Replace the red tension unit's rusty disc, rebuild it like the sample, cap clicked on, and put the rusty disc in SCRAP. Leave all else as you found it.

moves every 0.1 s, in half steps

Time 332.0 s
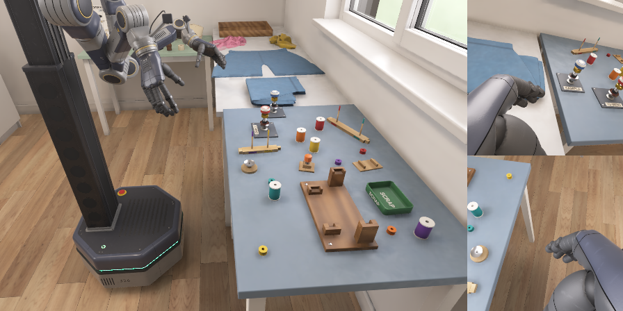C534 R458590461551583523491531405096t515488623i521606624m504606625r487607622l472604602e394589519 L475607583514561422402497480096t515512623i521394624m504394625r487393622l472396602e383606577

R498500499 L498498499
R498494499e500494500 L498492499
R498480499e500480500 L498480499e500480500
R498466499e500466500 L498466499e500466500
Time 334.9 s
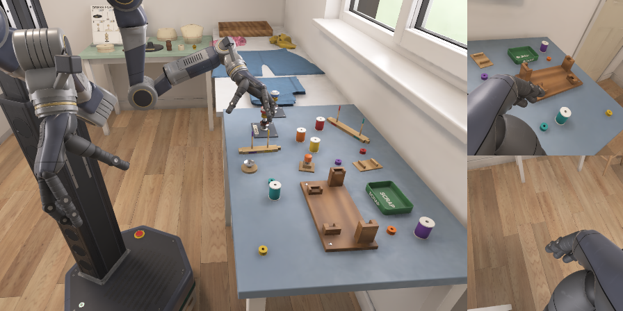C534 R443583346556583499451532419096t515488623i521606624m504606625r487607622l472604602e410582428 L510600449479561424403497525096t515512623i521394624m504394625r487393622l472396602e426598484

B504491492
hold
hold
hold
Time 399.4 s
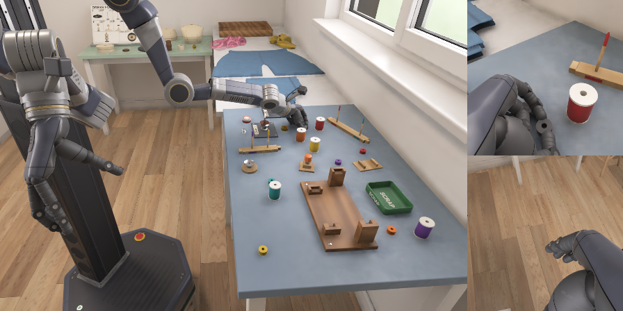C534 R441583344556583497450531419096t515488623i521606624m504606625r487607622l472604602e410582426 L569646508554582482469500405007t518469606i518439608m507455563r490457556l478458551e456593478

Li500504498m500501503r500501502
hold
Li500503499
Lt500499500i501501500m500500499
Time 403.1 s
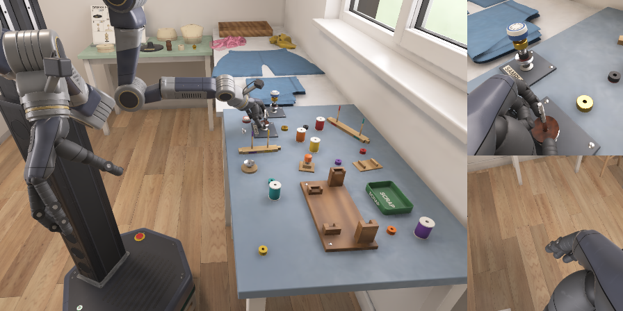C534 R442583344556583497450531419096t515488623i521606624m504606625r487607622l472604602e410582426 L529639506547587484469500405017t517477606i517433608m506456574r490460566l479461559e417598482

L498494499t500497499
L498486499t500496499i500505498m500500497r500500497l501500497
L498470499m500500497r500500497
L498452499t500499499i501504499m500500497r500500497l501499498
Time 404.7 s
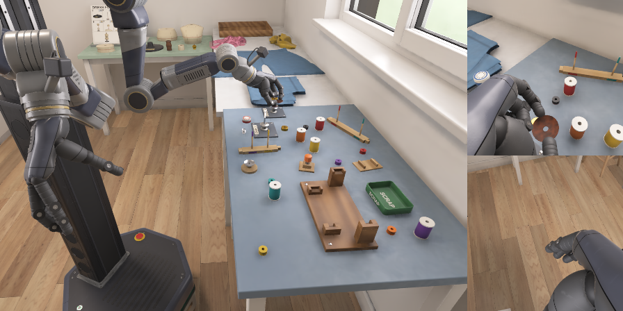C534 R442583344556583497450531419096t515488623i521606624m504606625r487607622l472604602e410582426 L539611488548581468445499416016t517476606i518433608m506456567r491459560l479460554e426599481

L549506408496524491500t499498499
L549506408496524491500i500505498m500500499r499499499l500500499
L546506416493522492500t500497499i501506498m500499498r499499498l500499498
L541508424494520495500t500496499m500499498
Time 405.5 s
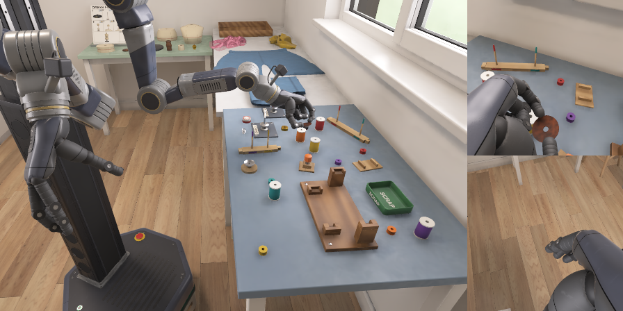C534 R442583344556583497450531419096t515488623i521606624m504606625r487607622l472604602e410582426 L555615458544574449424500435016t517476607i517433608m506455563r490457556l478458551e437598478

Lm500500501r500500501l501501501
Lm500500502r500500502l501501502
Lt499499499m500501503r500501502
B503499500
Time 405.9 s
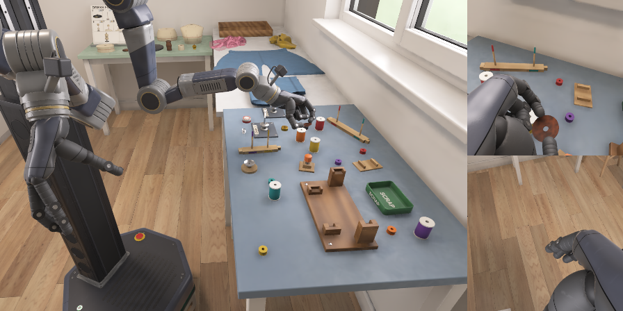C534 R441583344556583497450531419096t515488623i521606624m504606625r487607622l472604602e410582426 L555615458544574449424500435016t517476607i517433608m506456565r490458558l479459553e437598478

B511495499
B524490499
B535486499
B544483499
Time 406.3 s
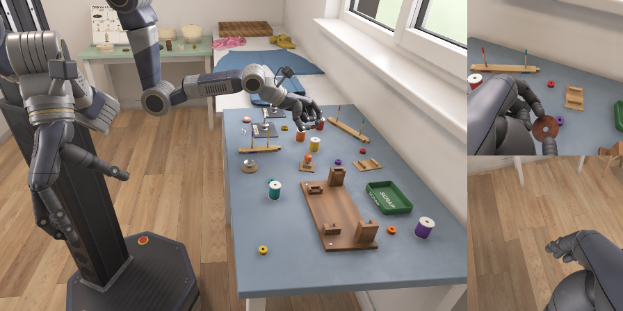C534 R447582338556583497450531419096t515488623i521606624m504606625r487607622l472604602e417582418 L562615451544574449424500435016t517476607i518433608m506456566r490458559l479459553e444598471

B549480498
B552479498
B550480498
B545482498
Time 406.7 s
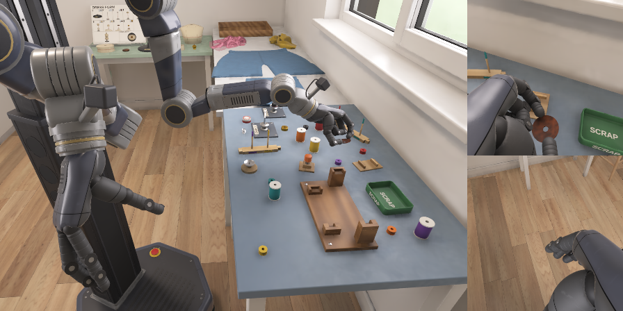C534 R465583319556583497449531420096t515488623i521606624m504606625r487607622l472604602e434582401 L580615432543574449424500435016t517476607i518433608m506456566r490458559l479459553e461598454

B537485498
B528489499
B516494500
hold
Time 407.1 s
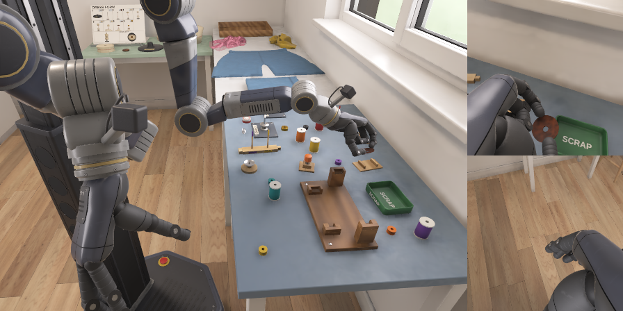C534 R475583309556583497449532420096t515488623i521606624m504606625r487607622l472604602e444582392 L590615421543575449424500436016t517476607i518433608m506456566r490458559l479459553e471598444

hold
hold
hold
hold
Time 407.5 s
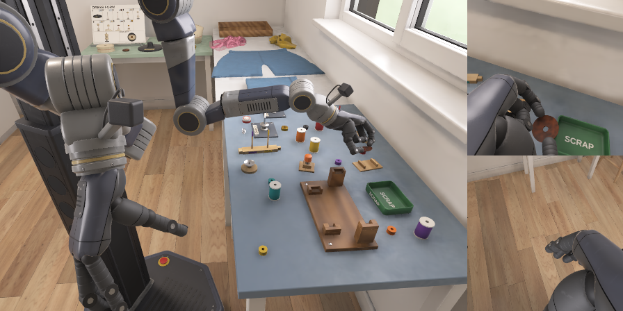C534 R473582310556583497449531420096t515488623i521606624m504606625r487607622l472604602e444582392 L589615423543574449424500436016t517476607i518433608m506456566r490458559l479459553e471598444

hold
hold
hold
hold
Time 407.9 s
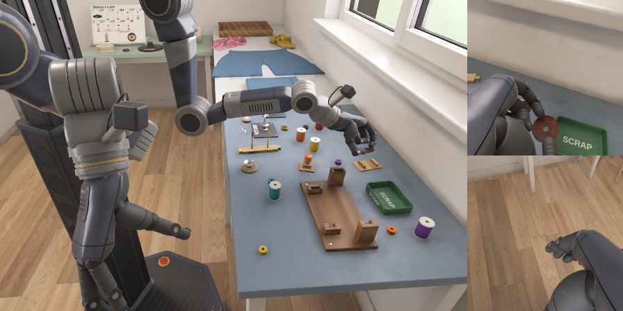C534 R474583310556583497449531420096t515488623i521606624m504606625r487607622l472604602e444582392 L589615422543574449424500436016t517476607i518433608m506456566r490458559l479459553e471598444

hold
L498492499
L502488496502496501500
L507492490506490505500
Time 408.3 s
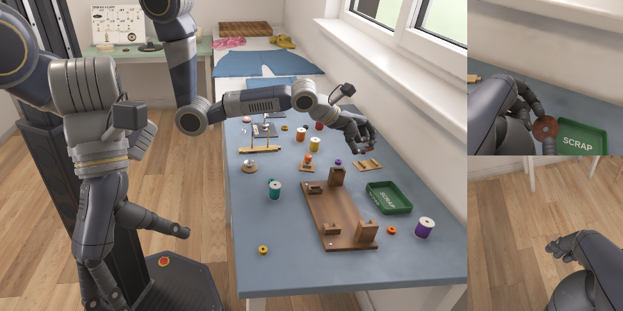C534 R474583310556583497449531420096t515488623i521606624m504606625r487607622l472604602e444582392 L590614422544575450424500435016t517476607i518433608m506456566r490458559l479459553e472598443

L513502484509484509500
L524516476511476513500
L533528467513472514500
L533532466513472514500t500498498i500504499r500500501l500500501
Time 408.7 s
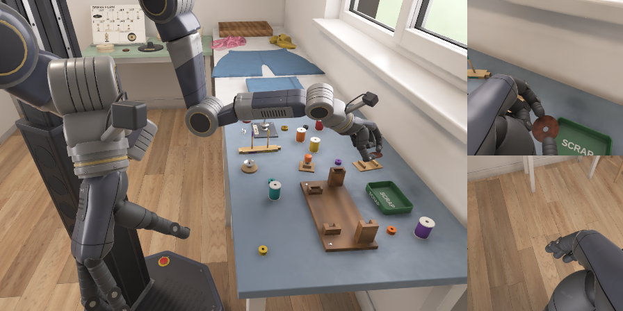C534 R474583310556583497449531420096t515488623i521606624m504606625r487607622l472604602e444582392 L595618418544582463436500423016t517476607i518433608m506456566r490458559l479459553e482595438

L529532470512472515500
L517524480510478512500t500498499
L508516488505486507500
L502510496
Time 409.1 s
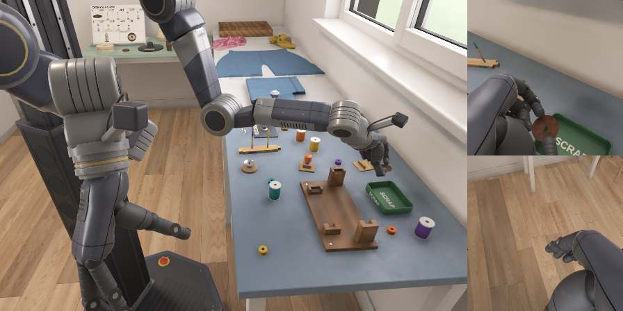C534 R474583310556583497449531420096t515488623i521606624m504606625r487607622l472604602e444582392 L600624413541588476450500414016t517475607i517433608m506456566r490458559l478459554e492590431

hold
L497498501500500500500
hold
hold
L502500496503496504500
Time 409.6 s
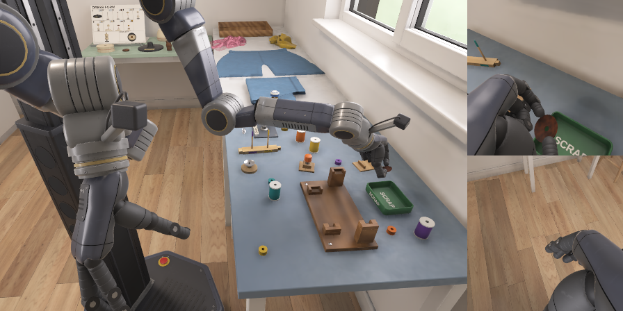C534 R474583310556583497449531420096t515488623i521606624m504606625r487607622l472604602e444582392 L600625413541588477450500413016t517475607i517433608m506456566r490458560l478459554e492590431

L505504494505494507500
L510520485505492512500
L515540479506490514500
L518548478507488513500
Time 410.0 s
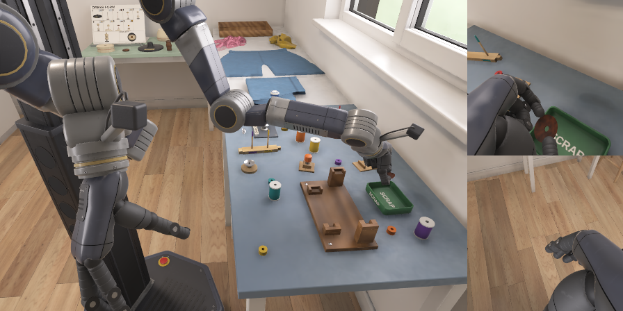C534 R474583310556583497449531420096t515488623i521606624m504606625r487607622l472604602e444582392 L602630410535592483456500410016t517475607i517433608m506456566r490458560l478459554e500585426

L515546480505490512500
L509534487504492509500t499498499i501505498r500500499l501500499
L503524495504494506500t499497499i501506498m500499499r500499498
L498520499t499498498i501505498m500499498l500499498
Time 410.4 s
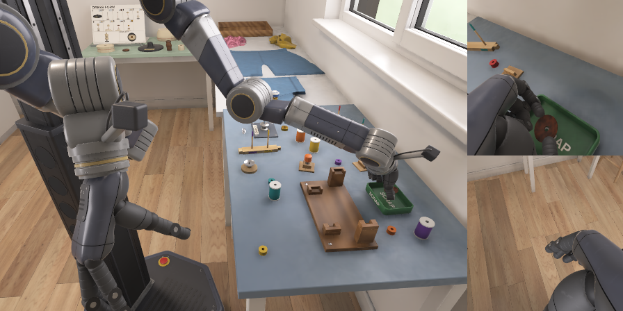C534 R474583310556583497449531420096t515488623i521606624m504606625r487607622l472604602e444582392 L605638407529595489462500408016t517475607i517433608m506456566r490458559l479459553e509575421

L495520502t499499498i501504498m500500499l500500499
L496522503m500500501r500500501
L497520501t499499499l500501501
L498510499
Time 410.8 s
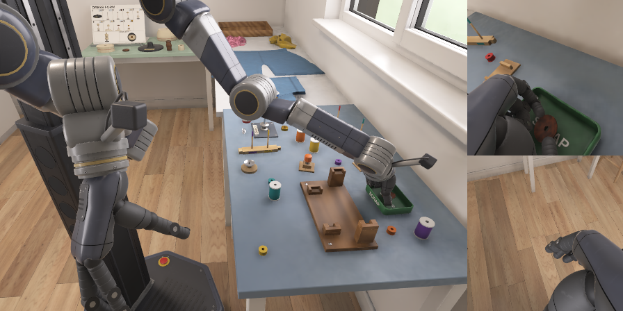C534 R474583310556583497449531420096t515488623i521606624m504606625r487607622l472604602e444582392 L605643408529595489462500408016t517476606i518433608m506456566r490458559l478459553e511574421

hold
L497498501
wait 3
Lt500499500i500502500
Lt501500500i500501500
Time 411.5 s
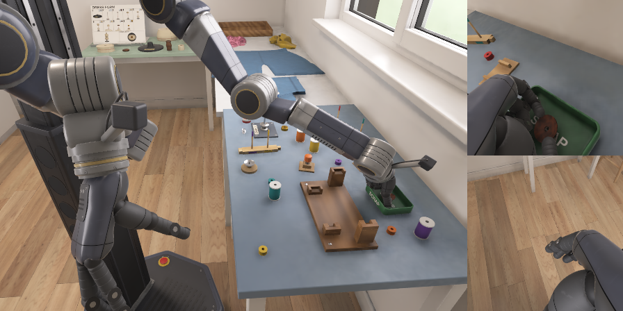C534 R474583310556583497449531420096t515488623i521606624m504606625r487607622l472604602e444582392 L605644407529595488462500408016t517476606i517433608m506455566r490458559l478460553e511573421

Lt500502500i500498500
L497494501500498500500t499504500i500497499
L497482501t499504500i500495500
L497470501t499501500i499496500m500501504r500502503l500500502
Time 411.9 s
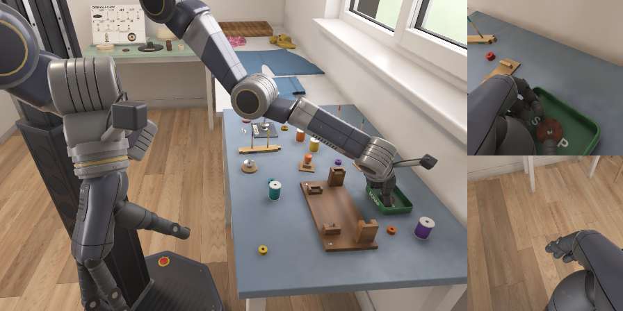C534 R474583310556583497449531420096t515488623i521606624m504606625r487607622l472604602e444582392 L605642407529595489463500407021t517479607i517430608m506455566r490458559l478460553e511574421

L496466500m500501505l500500503
L496468500500502500500m500500506r500502504l500500503
L487474503499506497500m500500504r500501503l500500503
L474478507498508495500r500500502
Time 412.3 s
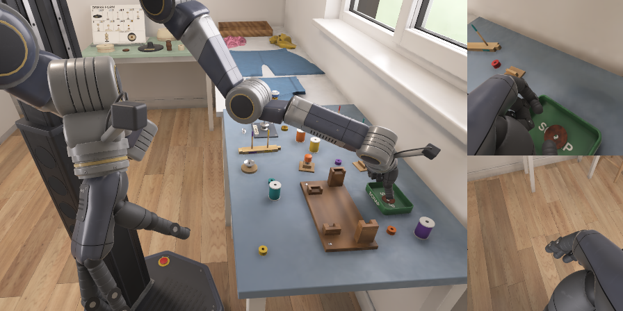C534 R474583310556583497449531420096t515488623i521606624m504606625r487607622l472604602e444582392 L604636408529595488461500408022t516479606i517428608m506456573r490460563l478460557e507578422

L454478510496512491500m500500501r500500502
L438476515494518490500m500500501l501501502
L423472519493522487500r500500502
L413468520491524486500
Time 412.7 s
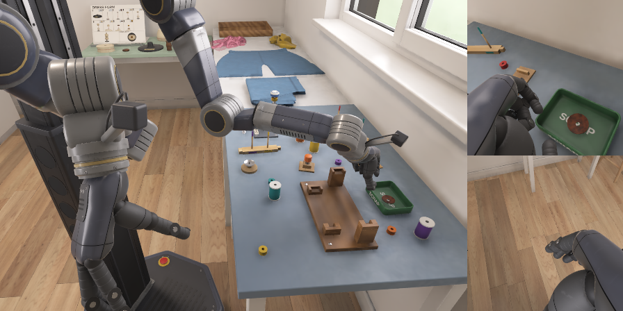C534 R474583310556583497449531420096t515488623i521606624m504606625r487607622l472604602e444582392 L591631410534592480450500414022t516479606i517428608m506456574r490460566l479461559e488592431

L406466521491526486500
L400466523489526486500
L399466522488526485500
L399466522487528486500
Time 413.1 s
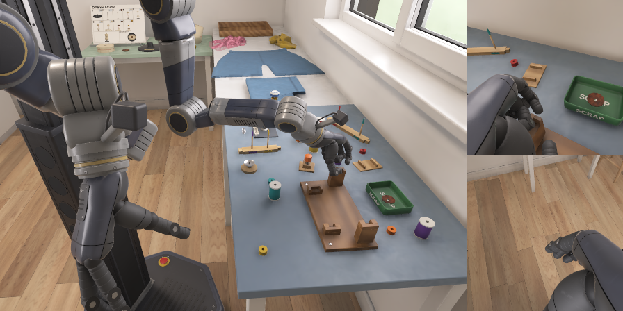C534 R474583310556583497449531420096t515488623i521606624m504606625r487607622l472604602e444582392 L570624415538586466434500425022t516479606i517428608m506456574r490460566l479461560e463599446

L399466522487528486500
L400468523487528486500
L410474521488526489500
L423480519488522492500
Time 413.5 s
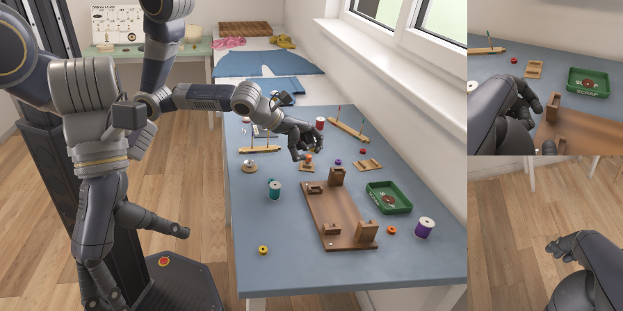C534 R474583310556583497449531420096t515488623i521606624m504606625r487607622l472604602e444582392 L549617419537578450419501441022t516479606i517428608m506456574r490460566l479461560e438593461

L443488514491516495500
L464496509493512496500
L480500503495508497500
hold
